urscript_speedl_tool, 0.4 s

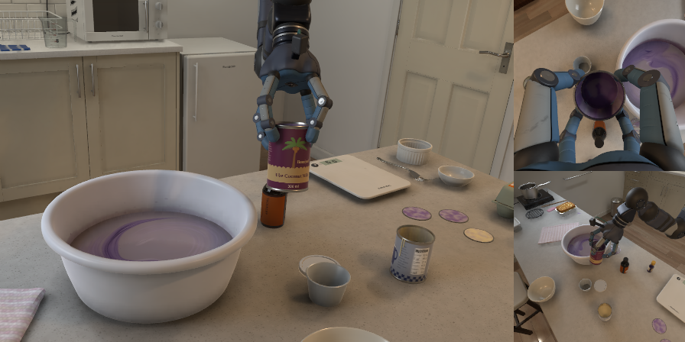R 68 264 778, 3 82 -56, -74 40 55, 63, tips 0 -39 146, 39 1 146, -1 39 146, -39 0 146. Base. Camera 1405, 2 38 92, 100 -6 0

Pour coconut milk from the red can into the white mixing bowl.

speedl(in_tool([0.206, 0.110, 0.041, -0.11, 0.21, 0.33]), a=5)
rq_move(173)
set_thumb([0.000, 0.000, 0.000])
set_index([0.000, 0.000, 0.000])
set_middle([0.000, 0.000, 0.000])
set_ring([0.000, 0.000, 0.000])
set_base([0.000, 0.000, 0.000])
